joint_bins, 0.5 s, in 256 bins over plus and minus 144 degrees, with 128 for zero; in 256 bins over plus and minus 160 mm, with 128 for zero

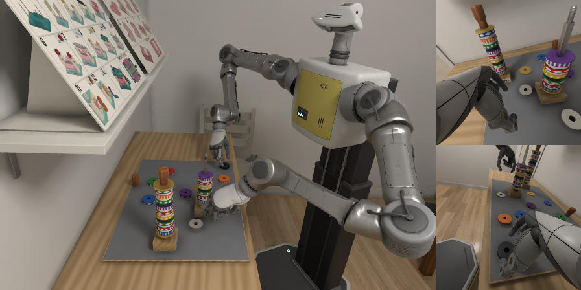R joints 43 91 -101 136 19 -9 59, 339 -268 903, -26 23 -94, 74 67 -4, 39, tips 13 13 128, 16 88 130, 7 47 80, -11 43 71. L joints 36 57 -57 129 32 -62 79, 550 139 965, -9 -33 -94, -99 13 4, 39, tips 13 -13 128, 16 -89 129, 7 -47 80, -11 -43 71. Torso joints 811. Base. Camera 882 816 1569, -38 -82 -44, -92 40 5

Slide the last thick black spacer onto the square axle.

124 125 131 125 126 127 129 76 129 132 124 128 122 123 128 128 128 128 128 128 128 128 128 128 128 128 128 96 128 128 128 128 128 128 128 128 128 128 128 128 128 128 128 128
